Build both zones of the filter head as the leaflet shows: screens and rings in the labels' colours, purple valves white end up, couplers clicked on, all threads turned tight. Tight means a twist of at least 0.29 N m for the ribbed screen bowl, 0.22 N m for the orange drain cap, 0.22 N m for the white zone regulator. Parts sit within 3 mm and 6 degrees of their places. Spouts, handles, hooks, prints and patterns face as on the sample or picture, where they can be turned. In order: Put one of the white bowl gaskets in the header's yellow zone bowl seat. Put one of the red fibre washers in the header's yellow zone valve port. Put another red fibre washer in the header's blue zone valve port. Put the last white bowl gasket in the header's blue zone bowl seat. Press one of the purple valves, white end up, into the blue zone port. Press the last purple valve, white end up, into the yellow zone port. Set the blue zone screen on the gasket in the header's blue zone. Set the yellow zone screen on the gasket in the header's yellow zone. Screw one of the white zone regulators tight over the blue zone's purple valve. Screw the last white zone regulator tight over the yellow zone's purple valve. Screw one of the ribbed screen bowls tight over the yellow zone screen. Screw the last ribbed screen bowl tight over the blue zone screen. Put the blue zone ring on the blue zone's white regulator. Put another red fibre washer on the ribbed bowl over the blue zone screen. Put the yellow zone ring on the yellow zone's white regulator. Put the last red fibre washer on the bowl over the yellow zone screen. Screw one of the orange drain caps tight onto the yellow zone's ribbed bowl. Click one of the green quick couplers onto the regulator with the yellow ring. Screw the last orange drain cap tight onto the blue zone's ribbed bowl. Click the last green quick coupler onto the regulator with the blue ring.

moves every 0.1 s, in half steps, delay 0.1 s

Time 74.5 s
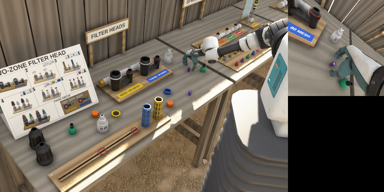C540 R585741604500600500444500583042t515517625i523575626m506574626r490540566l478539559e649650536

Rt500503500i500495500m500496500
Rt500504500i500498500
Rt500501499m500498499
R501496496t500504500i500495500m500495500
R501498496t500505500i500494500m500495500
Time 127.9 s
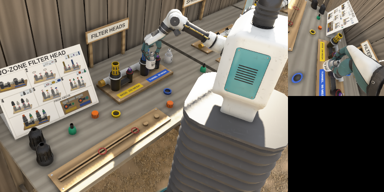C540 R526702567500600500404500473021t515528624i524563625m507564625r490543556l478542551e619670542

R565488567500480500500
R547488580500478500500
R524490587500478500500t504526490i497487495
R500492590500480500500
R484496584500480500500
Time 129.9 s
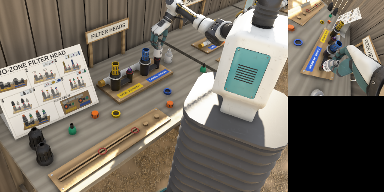C540 R536707603500600500417500444021t516528624i523563625m507564625r490543556l478542551e599657553

R502510498502500500500
R501506496
Rt500526491
hold
hold
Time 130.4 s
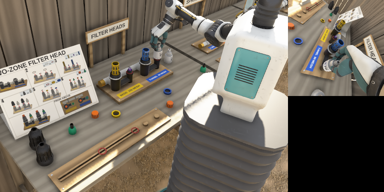C540 R536710603500600501417501444021t516528624i524563625m507564625r490543556l478542551e598658553

R500502500500520500500
R500502500500542500500
R502502500500564500500
R502502502500578500500
R502502502500584500500
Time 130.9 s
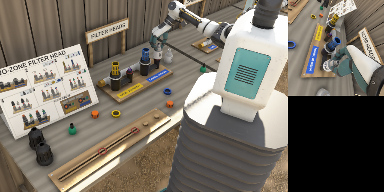C540 R536710603501600500405501468021t515528624i524563625m507564625r490543556l478542551e608661552

R502502500500582502500
R502502500500580502500
R502502500500584500500
R502502500500586500500
R504502499500590500500
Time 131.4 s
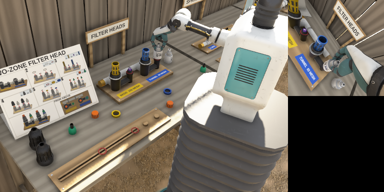C540 R536710603500600500409500541020t515528624i524563625m507564625r490543556l478542551e622666546

R504502499500598500500
R504502499502604498500
R506502499502608498500
R505502497500608498500
R505502497500610498500
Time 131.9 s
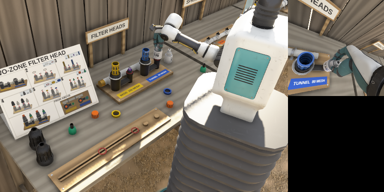C540 R536710603499600500475500597020t515528624i524563625m507564625r490543556l478542551e607680532

R505502497500610498500
R505500495500610498500
R505500495500608498500
R505500493500608498500
R505500493500598498500t503526490i498488496
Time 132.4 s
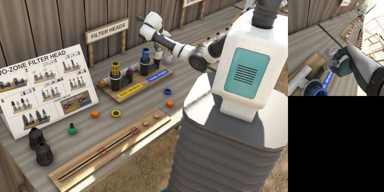C540 R536710603499600500567501574020t515528624i524562625m507564625r490543556l478542551e577675528

R505500493500580498500
R505500493500564498500
R503500493500558498500
R505500493500548498500
hold
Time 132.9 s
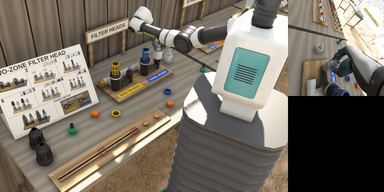C540 R536710603500600501599500512020t515528624i524563625m507564625r490543556l478542551e560656535

R505500493498508500500
hold
hold
R503494495500500500500
hold
hold
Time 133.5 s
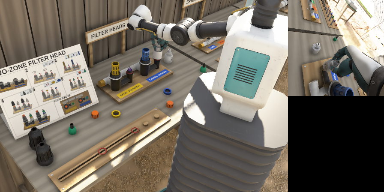C540 R536710603500600500600500501021t515528624i524562625m507564625r490543556l478542551e557651537

hold
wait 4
R503498493500490500500t503520494i498491498m499489496
R504500491500476500500t501507498i499497499m500496498
R505500493500454500500t500499500i500501500m500501500
R503500493500434500500t498497500i500503500m500504500
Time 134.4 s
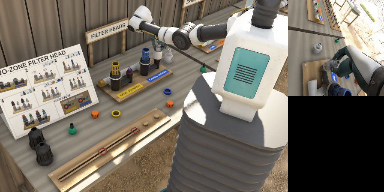C540 R536710603500600500599500513022t517527624i524563625m506564625r490543556l478542551e559655535

R503500495500420500500t497496500i500505500m500506500
R503498497500408500500t497495500i500507500m500507500r500498503l500499501
R502496500500396500500t499497500i500506500r500499503l501498505
R502496500500392500500t500499500i500503500m500502500r500498506l500499504
R502496498500392502500r500499503l500499503
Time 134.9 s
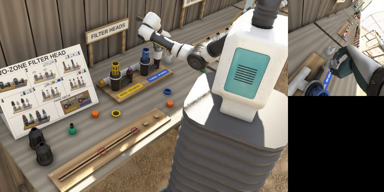C540 R537711602500600500558500581035t514521624i524572625m506572625r490542559l478540554e578675528

R500494498500392502500r500500502l500500502
R500494498500394500500r500500502
R500496498500392500500l501500502
R500496498500392502500r500500502
R498496498498394502500r500500502l500500502
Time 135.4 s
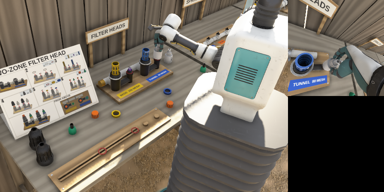C540 R537710603501600500463500593035t515522624i524572625m506572625r490541563l478540557e607680532

R498496498498398500500r500500502l500500502
R498494500498408502500
R500494500498418502500r500499501
R500494500498422502500r500499501
R498496500498420500500
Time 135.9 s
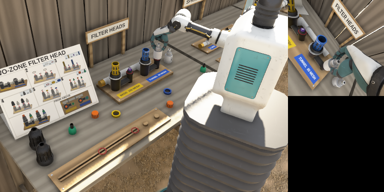C540 R537710602500600500403500525035t515522624i524572625m506572625r490540565l478540559e622664547

R498496500500420500500
R500494498500418500500
R500494498500412500500
R497496497500416500500
R497496495500436500500
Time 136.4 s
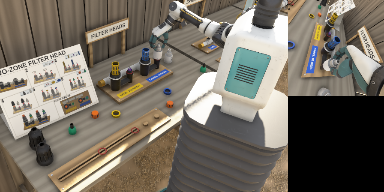C540 R536710603500600500410500457035t515522624i524572625m506572625r490540566l478540559e607660552

R501496494500452500500
R503494495500458500500
R503494497500460500500
R501496496502464500500
R501496494502476498500
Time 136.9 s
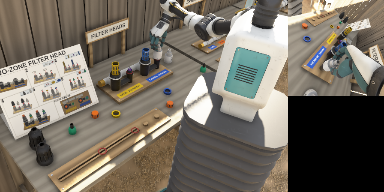C540 R536710603499600500439500421035t515522624i524572625m506572625r490540566l478540559e582649554

R503494493500490498500
hold
hold
R505496495502506500500t500504500i500496500m500496500
R507496494502512500500
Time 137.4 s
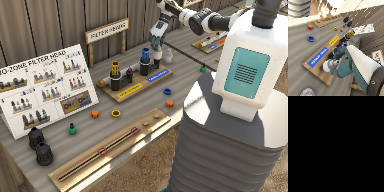C540 R536710603500600499442500418035t515522624i524572625m506572625r490540566l478540559e578646554

R506496492502514500500i500496500m500496500
R503496493500518500500t500503500i500496500m500496500
R501496496500534502500i500496500m500496500
R502496498502554502500t500503500i500496500m500496500
R503496495502564500500t500501500i499500500m500499500
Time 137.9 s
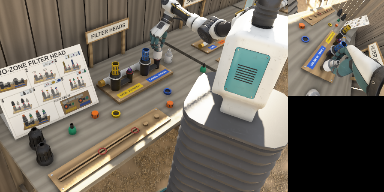C540 R536710603500600501425501433025t515526624i524565625m506566625r490540566l478540559e590655553

R503496497500572500500t502511498i499495499m499494498r500500499l501500499
R502496500500582502500t503521494i498491497m499489495r500500497l501500497
R500496498500586502500t504526491i498487496m499485494
R500496498500584502500t503524491i498487495r500500497
R500496498500582502500t503525491i498485495m500484493r500500497l500500498
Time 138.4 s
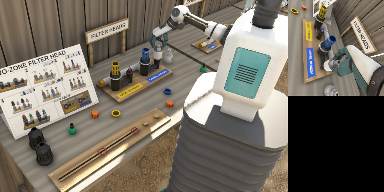C540 R537710602501600500400501498021t515530624i523564625m506566625r490540563l479540557e616662550

R500496500502582500500l500500498
R500496500502584500500r500500497l500501498
R500496500500588500500r500500497l501501498
R500496500500596500500
R502496500502604500500t502525491r500501498l500501498
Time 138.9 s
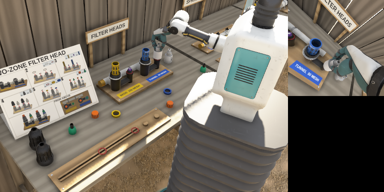C540 R536710602501600499427501569020t515529624i524564625m507566625r490540559l479541554e621670542

R502496502502608500500
R502496502502608498500
R504496501502610498500m499485494r499501499l500501498
R504496501502608498500
R506496499502606498500
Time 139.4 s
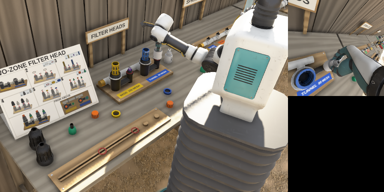C540 R536710603500600499518501598020t516529624i524563625m507565625r490541557l478542551e595681529

R506496499500608498500i498487496r500501499
R506496499500606500500
R505496497502600498500
R505494497502586498500
R505494497500568500500
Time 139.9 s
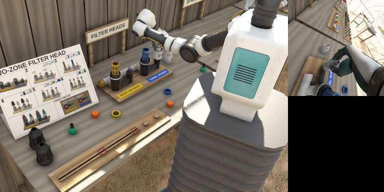C540 R536710603500600499591501542020t516529624i524563625m507565625r490542556l478542551e569668531

R505496497500558500500
R505496497500552500500
R505494495500532500500
hold
hold
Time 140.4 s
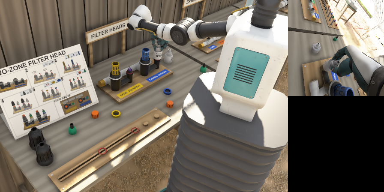C540 R536710603500600500600500500020t515528624i524563625m507565625r490542556l478542551e557650537

R505494493500500500500
hold
hold
hold
hold
R505494495498488502500t500515496i498493498m499492497
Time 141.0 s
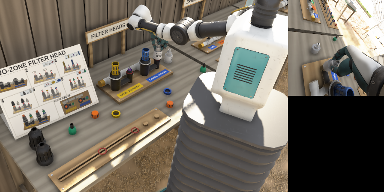C540 R536710603501600500600499500020t516528624i524563625m507564625r490542556l478542551e556650537

R505496497498476502500t500501500i500499500m500499500
R505496497500454502500t500498500i500502500m500502500
R503496497500434502500t499497500i500504500m501504500
R503498497500422500500t498494500i500508500m500507500r500499502l500499501
R502498498500410500500m500506500r500499504l500499503
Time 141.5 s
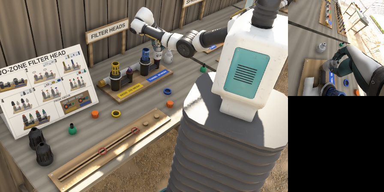C540 R537710603500600499590501544029t516524625i524567626m507568626r490542556l478542551e568667531

R500498498500398500500i500504500l501498506
R500496498500392500500t499500500r500499507l500499504
R500496498500390500500r500499505
R500496498500392502500r500499505l501498503
R499498496500392502500r500500502
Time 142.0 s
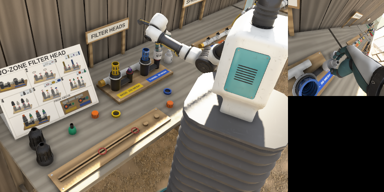C540 R537710603501600499523501597036t515521625i524571626m507572626r490540564l478540556e588679528

R499498496500392500500l501499503
R499496496498392500500r500500501
R499496496498394502500
R500496498498394502500
R502496498498402502500
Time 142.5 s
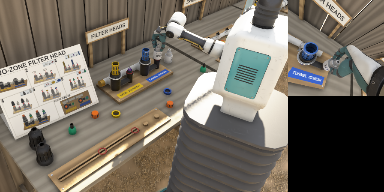C540 R536710602502600500431501572035t515521625i524571626m507572626r490540566l479539559e616675537

R500494498498414502500
R500496498498420500500
R500496500498420500500
R500496500498420500500
R500496500500418500500
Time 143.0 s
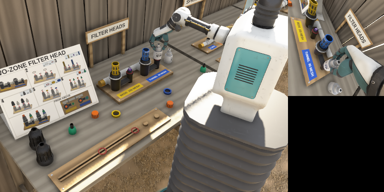C540 R537710602501600501400501501035t515521625i524571626m507572626r490540566l479539559e620663549

R502496498500414500500
R499496496500416500500
R499494496500432500500
R501496496500444500500
R503496497500448500500
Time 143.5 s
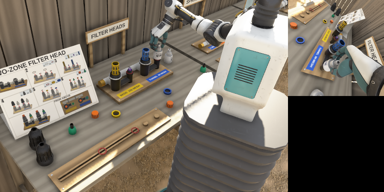C540 R536710603500600501423501436035t515521625i524571626m507572626r490540566l479539559e597658553

R501494496500454500500
R501494494500474500500
R503496493502492498500
hold
hold
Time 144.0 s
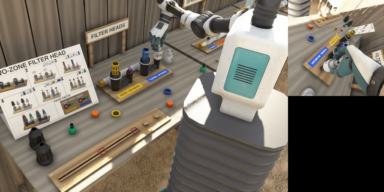C540 R536710602500600500442500418035t515521625i524571626m507572626r490540566l479539559e581649554

hold
R503496495500506500500t500504500i499497500m500497500
R503496495500510500500t500506500i499494500m500494500
R503494497500514500500t500506500
R503494495500518502500t500506500i500494500m500494500
